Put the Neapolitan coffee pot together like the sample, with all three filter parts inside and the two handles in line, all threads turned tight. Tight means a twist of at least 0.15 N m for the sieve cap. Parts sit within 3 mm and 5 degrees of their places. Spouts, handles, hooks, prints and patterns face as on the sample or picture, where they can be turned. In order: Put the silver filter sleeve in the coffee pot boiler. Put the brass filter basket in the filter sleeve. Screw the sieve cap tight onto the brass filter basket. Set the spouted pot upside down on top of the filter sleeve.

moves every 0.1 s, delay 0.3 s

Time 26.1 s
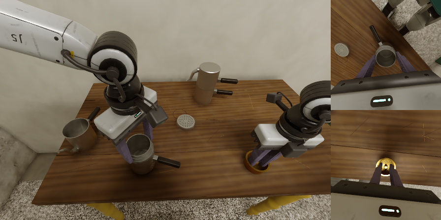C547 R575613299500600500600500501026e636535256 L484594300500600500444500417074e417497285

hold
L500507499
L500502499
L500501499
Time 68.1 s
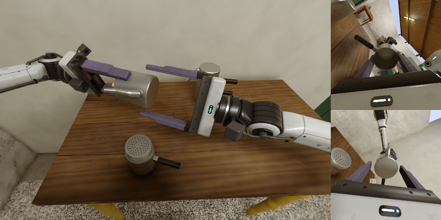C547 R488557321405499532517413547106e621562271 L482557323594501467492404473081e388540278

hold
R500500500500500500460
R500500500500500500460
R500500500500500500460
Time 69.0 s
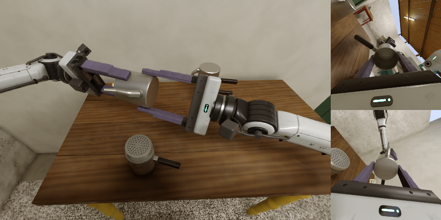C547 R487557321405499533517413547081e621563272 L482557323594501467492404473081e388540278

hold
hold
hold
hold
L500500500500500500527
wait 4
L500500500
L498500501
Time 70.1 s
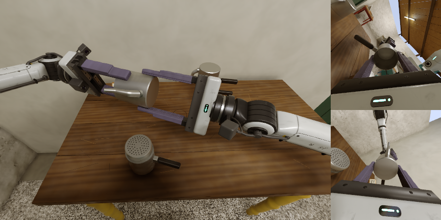C547 R487557321405499533517413547081e621563271 L482557323594501467492404473093e388540278

L493500502
R503499499 L485500505
R507498496 L476500509
R508496494498500499500 L470500511
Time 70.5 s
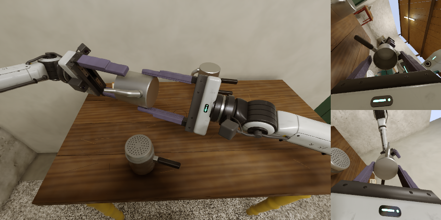C547 R487557321405500533517413547081e621563272 L482557323594501467492404473108e388540278

R506493492495500496500 L468500511
R502492493490500492500e504483504 L473500509
R499493495485501488500e498476513 L482500506
R498496495481503485500e492471520 L491500503
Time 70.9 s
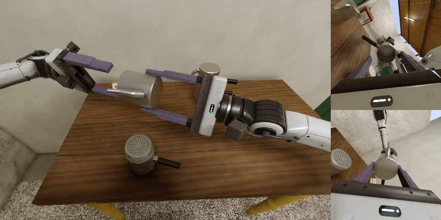C547 R490556319406503533514415550081e624559270 L469557327595501467492404473108e388541278

R498498495478504483500e486470525 L497500501
R498498495478505482500e481469528
R499498495479506482500e476465528
R500499495479508482500
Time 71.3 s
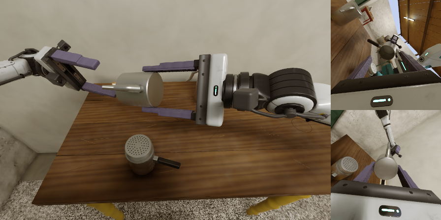C547 R489554317411534531499430572081e621548278 L463557329594501467492404473108e388541279

R500500494480510481500 L500500500
R500500494484509483500
R500499495489507487500
R501500496491506490500e480478508
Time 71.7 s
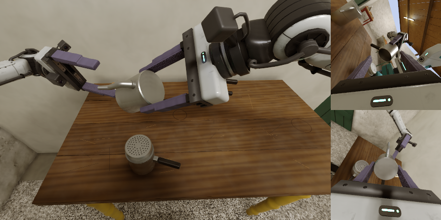C547 R489554314429566524492458591081e608532289 L464557329594501467492404473108e388541279

R500500496492505491500e486465500
R499500496492505491500e488440488
R499500495490508488500e478423479
R500500494488511484500e463426477
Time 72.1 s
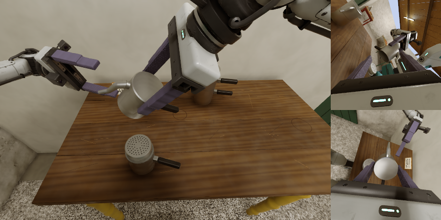C547 R489553312445581519495474597081e599519293 L464557329594501467492404473108e388541279

R500501493488513481500e449437477
R500503491489515479500e440449477
R500504490490516478500e434460477
R499506489490515478500e430472477
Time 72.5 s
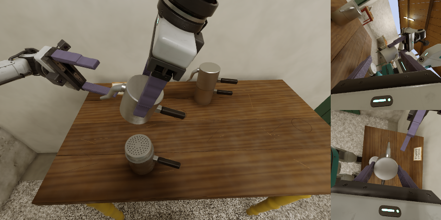C547 R489554309468594510506491599081e584488284 L464556329594501467492404473108e388541279

R493515486493510485500e442484480
R485526483498504494500e460491484
R487525485e474494487
R492518490e485497492
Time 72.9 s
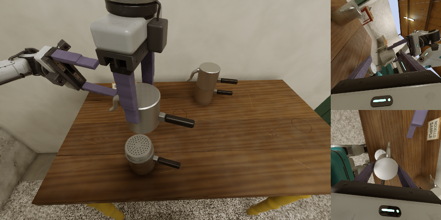C547 R488558305499600500526500597081e556476274 L464557329594501467492404473108e389541279

R496509495e493500498
R498503498e497501501
Re499501501
R500500499499500500500
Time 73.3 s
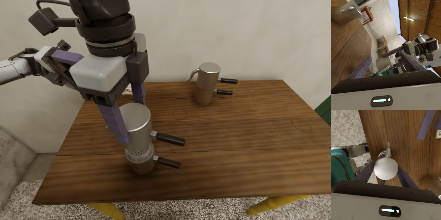C547 R484566300500600501527499596081e549474270 L464557329594501467492404473108e389541279

hold
hold
R500504501
R500510501
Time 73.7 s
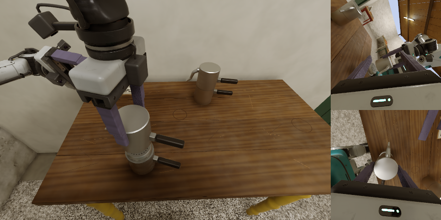C547 R484567300500600500527500596081e549474270 L464556329594501467492404473108e388541279

R501516500
R501518500e494502500
R500516500
R500514500
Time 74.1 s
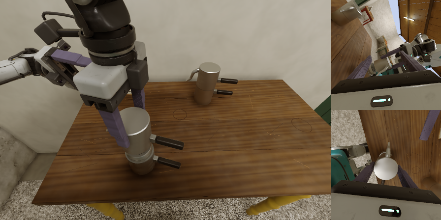C547 R484571300500600500527500596081e548475271 L464556329594501467492404473108e388541279

R500513500
R500512500
R500513500
R500514500e494502500
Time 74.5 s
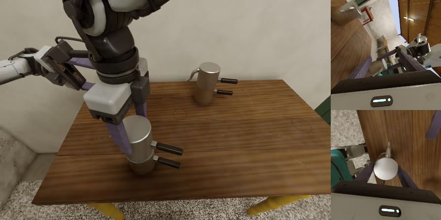C547 R484577300500600500527500596081e546476271 L464556329594501467492404473108e388541279

R500514500
R501514500
R501514500500500500500
R501513500
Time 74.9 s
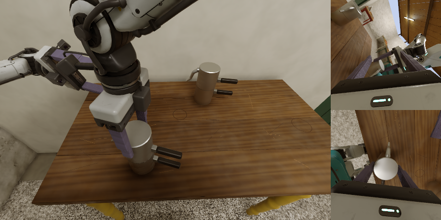C547 R484582300500600500527500596081e544478273 L463556329594501467492404473108e388541279

R501508500
R501503500
R501502500
hold
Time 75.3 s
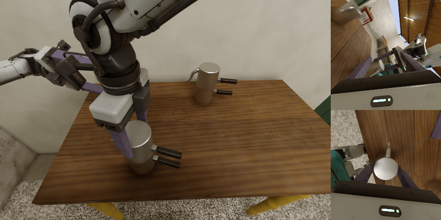C547 R484582300499600500527500596081e543477272 L463557329594501467492404473108e388541279

hold
hold
R501502500500500500525
hold
hold
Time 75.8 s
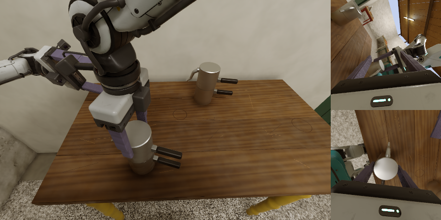C547 R484581300499600500527500596081e543477272 L464556329594501467492404473108e388541279

hold
hold
hold
R500498500
R500493500
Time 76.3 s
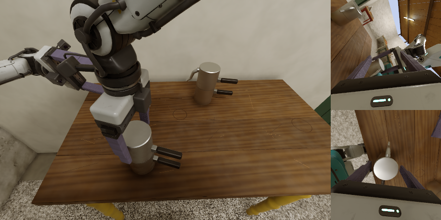C547 R484582300500600500527500596106e543477272 L464556329594501467492404473108e388541279

R500484500
R500470497
R500458492
R500454486 L500500500
R500456484
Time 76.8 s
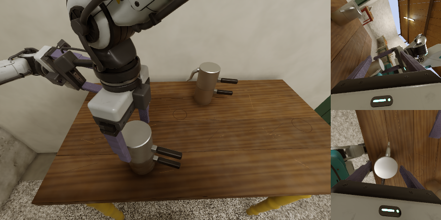C547 R484577300499600500527500596106e546475270 L463556329594501467492404473108e388541279

R500468487
R500481491
R500492496
R500498499
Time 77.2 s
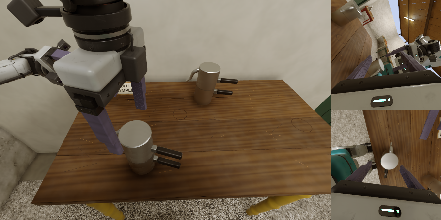C547 R484558294499600501527499596106e550469262 L463556329594501467492404473108e389541279

hold
hold
hold
hold
